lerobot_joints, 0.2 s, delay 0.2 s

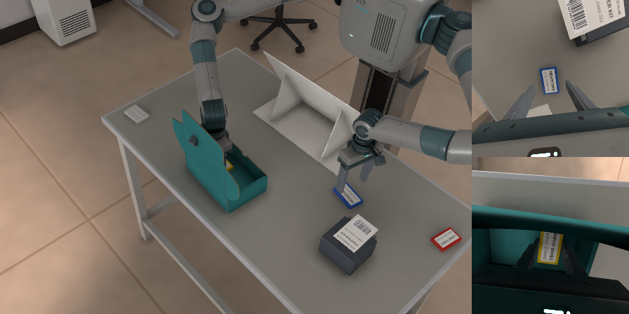R joints 83 27 -108 81 -93 68 -116, 671 -164 17, 0 0 -100, -15 -99 0, 54. L joints 88 48 -111 130 -106 74 -21, 443 219 77, 0 0 -100, 96 -28 0, 81. Torso joints 766. Base. Camera 1396 643 1285, -48 -47 -75, -71 71 1
{"right_j1.pos": 83.4, "right_j2.pos": 26.6, "right_j3.pos": -108.2, "right_j4.pos": 80.6, "right_j5.pos": -92.7, "right_j6.pos": 67.9, "right_j7.pos": -115.8, "right_grip.pos": 42, "left_j1.pos": 87.8, "left_j2.pos": 47.9, "left_j3.pos": -110.6, "left_j4.pos": 130.4, "left_j5.pos": -106.3, "left_j6.pos": 74.0, "left_j7.pos": -21.1, "left_grip.pos": 63, "t1.pos": 765.9, "forward.pos": 0.0, "left.pos": 0.0, "turn_left.pos": 0.0}

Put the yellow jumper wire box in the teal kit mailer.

{"right_j1.pos": 83.3, "right_j2.pos": 26.6, "right_j3.pos": -108.3, "right_j4.pos": 80.6, "right_j5.pos": -92.7, "right_j6.pos": 67.9, "right_j7.pos": -116.4, "right_grip.pos": 52, "left_j1.pos": 85.7, "left_j2.pos": 47.5, "left_j3.pos": -111.4, "left_j4.pos": 129.1, "left_j5.pos": -108.5, "left_j6.pos": 72.9, "left_j7.pos": -21.7, "left_grip.pos": 60, "t1.pos": 765.8, "forward.pos": 0.0, "left.pos": 0.0, "turn_left.pos": 0.0}
